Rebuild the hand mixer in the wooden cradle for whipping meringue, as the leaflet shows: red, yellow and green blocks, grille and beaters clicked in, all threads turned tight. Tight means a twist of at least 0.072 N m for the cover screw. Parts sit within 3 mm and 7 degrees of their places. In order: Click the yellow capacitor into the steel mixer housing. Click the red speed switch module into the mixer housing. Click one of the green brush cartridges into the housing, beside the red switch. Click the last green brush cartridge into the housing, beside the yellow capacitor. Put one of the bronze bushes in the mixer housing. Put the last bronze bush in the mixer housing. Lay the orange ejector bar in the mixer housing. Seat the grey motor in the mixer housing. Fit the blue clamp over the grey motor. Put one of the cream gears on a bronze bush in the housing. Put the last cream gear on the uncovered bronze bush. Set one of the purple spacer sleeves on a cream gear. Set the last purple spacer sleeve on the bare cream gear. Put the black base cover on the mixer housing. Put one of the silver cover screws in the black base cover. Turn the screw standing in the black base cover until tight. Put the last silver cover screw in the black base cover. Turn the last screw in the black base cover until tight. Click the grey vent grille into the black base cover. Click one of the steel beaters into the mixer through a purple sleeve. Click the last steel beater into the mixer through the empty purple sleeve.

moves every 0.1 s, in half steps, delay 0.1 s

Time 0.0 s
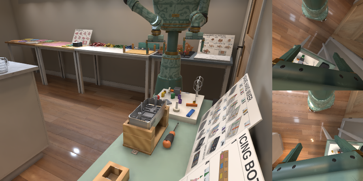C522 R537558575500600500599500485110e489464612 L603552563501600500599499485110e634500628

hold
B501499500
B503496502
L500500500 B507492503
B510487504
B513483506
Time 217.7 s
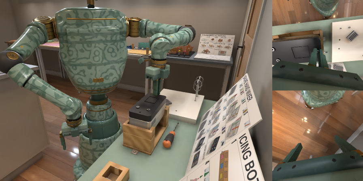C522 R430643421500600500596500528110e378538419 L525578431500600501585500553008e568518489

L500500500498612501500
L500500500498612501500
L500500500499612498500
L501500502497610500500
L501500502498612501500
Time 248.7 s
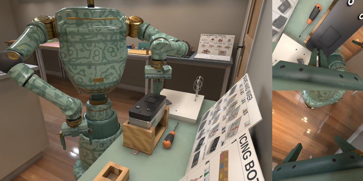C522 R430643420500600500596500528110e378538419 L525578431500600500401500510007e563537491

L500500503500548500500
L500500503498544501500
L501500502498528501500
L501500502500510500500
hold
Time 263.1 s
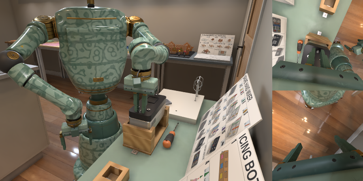C522 R430643420500600500596500528110e378538419 L506578392500600500402500520017e530535459

L500500503500390500500
L501500502503390500500
L500498500503392500500
L500498500502392499500
L500498500500390500500
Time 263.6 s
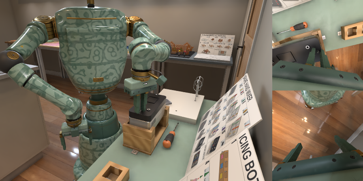C522 R430643420500600500596500528110e378538419 L506578392499600501431500427017e532532459

L500498500500392500500
L498498501502392499500
L500498503502392499500
L501498502500392500500
L501500502501392502500
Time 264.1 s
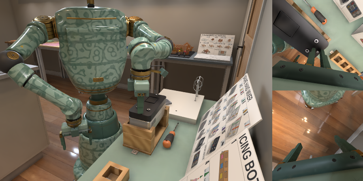C522 R430643420500600500596500528110e378538419 L506578393500600500525500403017e534528459

L500498500501390502500
L500498500502390499500
L498498501502392499500
L498498501501392502500
L500498500501392502500
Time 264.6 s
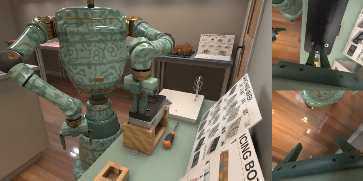C522 R430643420500600500596500528110e378538419 L506578392499600500595501470017e535524458

L501498502500392500500
L498498501500392500500
L501498502503390500500
L500498500503390500500
L500498500500392500500
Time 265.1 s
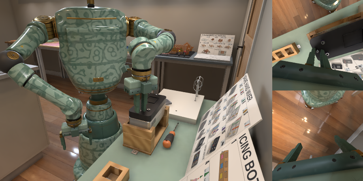C522 R430643420500600500596500528110e378538419 L506578392499600501576500565017e536520458

L498498501500392500500
L500498503500392500500
L501498502500398500500
L501498502500436500500
hold
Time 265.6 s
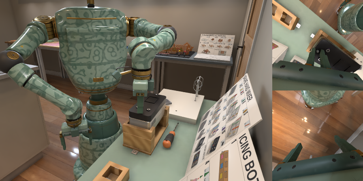C522 R430643420500600500596500528110e378538419 L506578393500600500497500600017e536516458

L500500500500498500500
hold
hold
L498498501500500500483
hold
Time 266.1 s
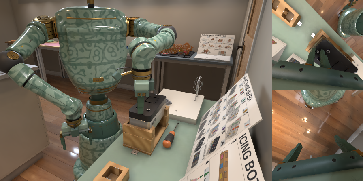C522 R430643420500600500596500528110e378538419 L506578393499600500497500600008e536516458

L500498500
hold
L500498500500508500500
L500498500500544500500
L500498500498584501500
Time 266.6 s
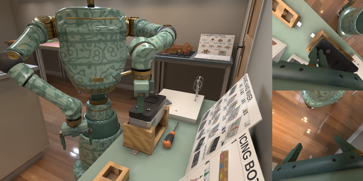C522 R430643420500600500596500528110e378538419 L506578392500600501511500599008e536517458

L500498500498602501500
L498498501498606501500
L498498501497606500500
L500498503497606500500
L500498503500606500500
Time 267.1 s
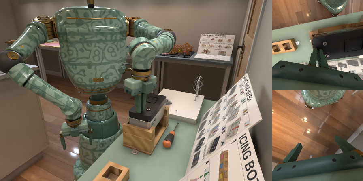C522 R430643420500600500596500528110e378538419 L506578392499600500592501538008e536521458

L500498503500606500500
L500498503500606500500
L501498502500606500500
L501498502498606501500
L501498502497606500500
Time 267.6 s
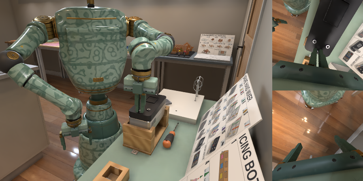C522 R430643420500600500596500528110e378538419 L506578392499600500583501444008e535526458

L501498502497608500500
L501498502499606498500
L501498502499606498500
L501498502497606500500
L501498502497606500500
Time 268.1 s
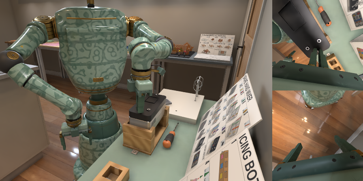C522 R430643420500600500596500528110e378538419 L506578393499600500498500400008e534529459

L501498502499606498500
L500498500499608498500
L500498500498608501500
L500498500498606501500
L500498500497606500500
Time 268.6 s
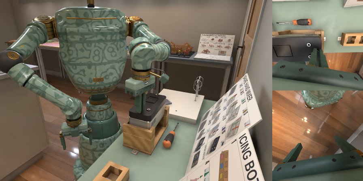C522 R430643420500600500596500528110e378538419 L506578393499600501415500447008e532533459

L500498500497606500500
L500498500498606501500
L500498500498608501500
L500498500498606501500
L499498498498606501500
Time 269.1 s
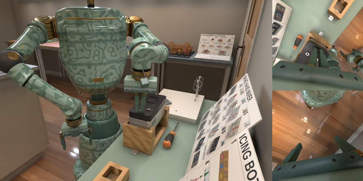C522 R430643420500600500596500528110e378538419 L506578393500600501406499533008e530536459

L499498498498600501500
L498498501498564501500
L498498501
hold
hold
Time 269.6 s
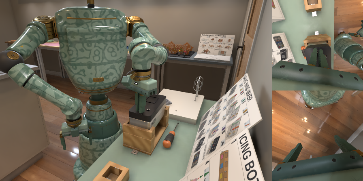C522 R430643420500600500596500528110e378538419 L506578393500600501431499573008e529537459

hold
L498498501498500501510
hold
L500498500500492500500
L500498500502456499500
L500500500502416499500
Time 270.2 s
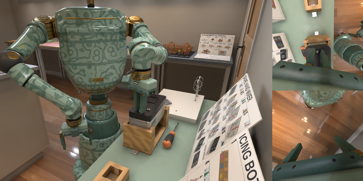C522 R430643420500600500596500528110e378538419 L506578392500600500422499563018e529536459

L501500502500398500500
L501498502500394500500
L501498502501394502500
L498498501503394500500
L498498501502394499500
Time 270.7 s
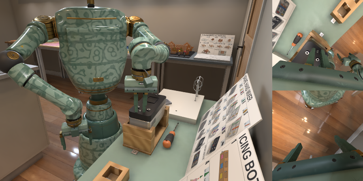C522 R430643420500600500596500528110e378538419 L506578392499600500402499481018e531534459

L500498500502392499500
L501500502500392500500
L501498502500394500500
L500498500502394499500
L498498501503394500500
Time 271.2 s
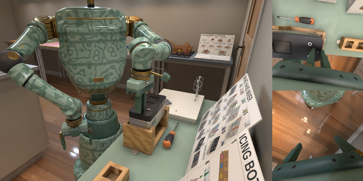C522 R430643420500600500596500528110e378538419 L506578392500600500472500404018e533530459

L498498501501394502500
L501498502500394500500
L501500502502394499500
L500498500502394499500
L498498501501394502500
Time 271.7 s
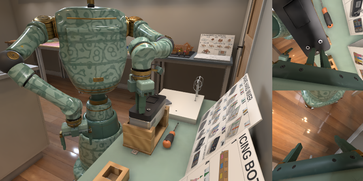C522 R430643420500600500596500528110e378538419 L506578392500600500565500424018e534526458

L500498503501394502500
L500498500500394500500
L500500500502394499500
L500500500503392500500
L498498501501392502500
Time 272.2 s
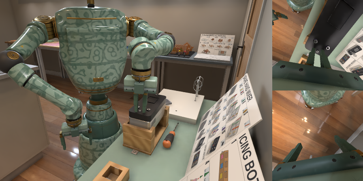C522 R430643420500600500596500528110e378538419 L506578392499600501599500513018e535522458

L500498503500394500500
L501498502500394500500
L500498500500394500500
L500498500500394500500
L498498501501394502500
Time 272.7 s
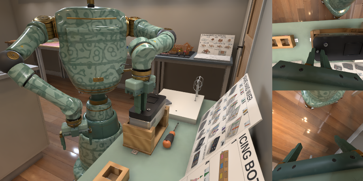C522 R430643420500600500596500528110e378538419 L506578392500600500552500585018e536518458

L501498502501402502500
L501498502502438499500
L500498500500478500500
hold
hold
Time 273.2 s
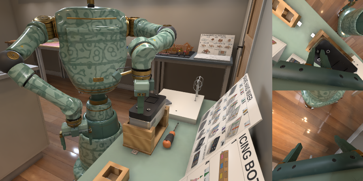C522 R430643420500600500596500528110e378538419 L506578392499600500497500600018e536516458

L500500503500500500482
hold
hold
hold
L500500500500508500500
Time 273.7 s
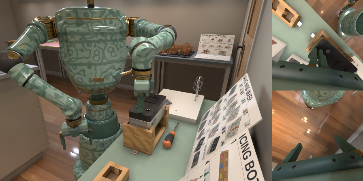C522 R430643420500600500596500528110e378538419 L506578393499600500497500600007e536516458

L500500500500544500500
L500500500499584498500
L501500502499602498500
L501500502498606501500
L501500502498606501500
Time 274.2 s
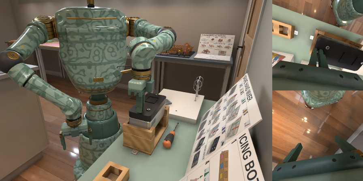C522 R430643420500600500596500528110e378538419 L506578392499600500564500577007e536519458

L500500503500606500500
L500500503499606498500
L500500503500606500500
L501500502500606500500
L501500502500608500500
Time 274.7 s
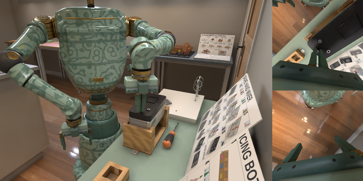C522 R430643420500600500596500528110e378538419 L506578392499600500599501489007e535524458

L501500502498606501500
L501500502497606500500
L501500502497606500500
L501500502499606498500
L501500502499606498500
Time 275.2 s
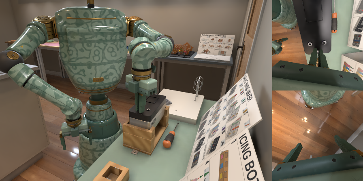C522 R430643420500600500596500528110e378538419 L506578392499600500554501416007e534528459

L501500502499606498500
L501500502498606501500
L501500502498608501500
L501500502497608500500
L501502502497606500500
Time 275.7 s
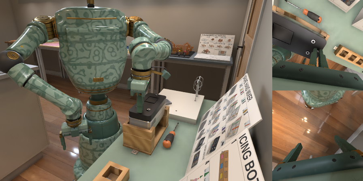C522 R430643420500600500596500528110e378538419 L506578393499600501459500409007e533532459

L501502502497606500500
L501502502499606498500
L500502500500606500500
L500502500500606500500
L500502500498606501500
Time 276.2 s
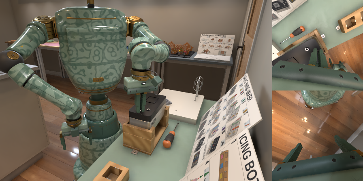C522 R430643421500600500596500528110e378538419 L506578393499600501401500484007e531534459

L500502500498606501500
L500502500498606501500
L498502501498600501500
L498502501498564501500
hold
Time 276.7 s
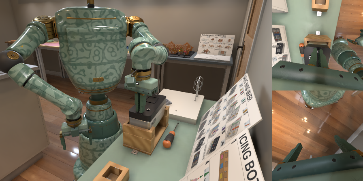C522 R430643420500600500596500528110e378538419 L506578393500600501428499570007e529537459

hold
hold
L498502501500500500510
hold
hold
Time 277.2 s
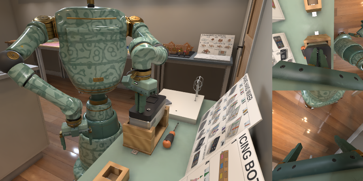C522 R430643420500600500596500528110e378538419 L506578393499600500432499573017e529537459

hold
L498498501500476500500
L498498501500434500500
L500498500500404500500
L501498502502394499500
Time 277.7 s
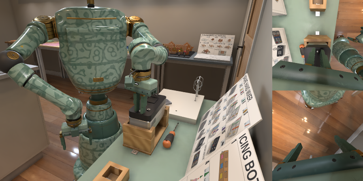C522 R430643420500600500596500528110e378538419 L506578393499600500412499548017e530536459

L500498500502392499500
L500498500500394500500
L500498500500394500500
L501498502500394500500
L500500503503394500500
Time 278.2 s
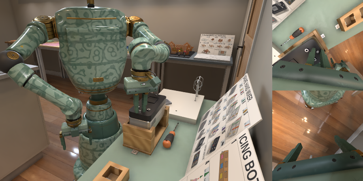C522 R430643420500600500596500528110e378538419 L506578392500600500412500453017e532533459

L498500501503394500500
L500498500502392499500
L500498500500392500500
L500498503500394500500
L501498502500394500500
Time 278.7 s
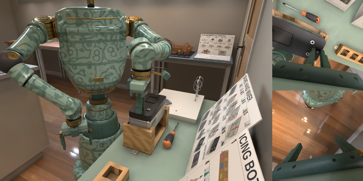C522 R430643420500600500596500528110e378538419 L506578392499600500492500400017e534529459

L500498500503394500500
L498500501503394500500
L498498501500394500500
L501498502500394500500
L501498502501394502500
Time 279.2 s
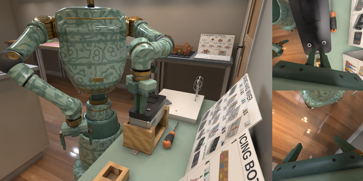C522 R430643420500600500596500528110e378538419 L506578393500600500579500438017e535526459

L500498500503394500500
L500500500502394499500
L498498501500394500500
L498498501500394500500
L501498502501394502500
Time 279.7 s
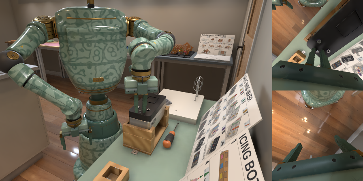C522 R430643420500600500596500528110e378538419 L506578393500600500591500541017e536522458

L500498500501394502500
L500500500500392500500
L500498500502392499500
L500498503501394502500
L500498500500418500500
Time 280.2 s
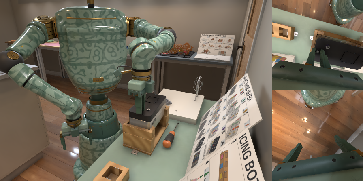C522 R430643420500600500596500528110e378538419 L506578392500600501525500597017e536517458

L501500502500460500500
hold
hold
hold
L498498501500500500483
hold
